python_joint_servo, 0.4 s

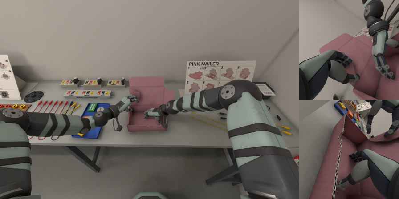R joints 108 7 25 85 -8 -6 -63, 544 -20 812, 2 1 -100, 47 88 2, 81, tips 13 -9 103, 18 89 104, 3 93 104, -10 90 102. L joints 98 40 35 100 -43 13 -90, 579 84 917, 52 -49 -71, -51 49 -71, 40, tips 13 -13 104, 18 -66 105, 4 -66 105, -11 -68 102. Torso joints 712. Base. Head 0 47. Camera 132 0 1445, 68 0 -73, 0 -100 0
right.servo_j([1.890, 0.125, 0.437, 1.488, -0.137, -0.113, -1.098])
right.gripper.move(0.081)
right.move_thumb(0.013, -0.009, 0.103)
right.move_index(0.018, 0.089, 0.104)
right.move_middle(0.003, 0.093, 0.104)
right.move_ring(-0.010, 0.090, 0.102)
left.servo_j([1.715, 0.698, 0.605, 1.752, -0.743, 0.230, -1.571])
left.gripper.move(0.040)
left.move_thumb(0.013, -0.013, 0.104)
left.move_index(0.018, -0.066, 0.105)
left.move_middle(0.004, -0.066, 0.105)
left.move_ring(-0.011, -0.068, 0.102)
torso.move(0.712)
base.move(0.000, 0.000, 0.000)
head.move(-0.001, 0.821)

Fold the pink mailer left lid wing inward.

right.servo_j([1.854, 0.123, 0.428, 1.468, -0.139, -0.115, -1.108])
right.gripper.move(0.073)
right.move_thumb(0.014, -0.005, 0.104)
right.move_middle(0.004, 0.080, 0.107)
left.servo_j([1.738, 0.873, 0.544, 1.706, -0.767, -0.041, -1.577])
left.move_thumb(0.013, -0.013, 0.105)
left.move_ring(-0.011, -0.067, 0.102)
torso.move(0.715)
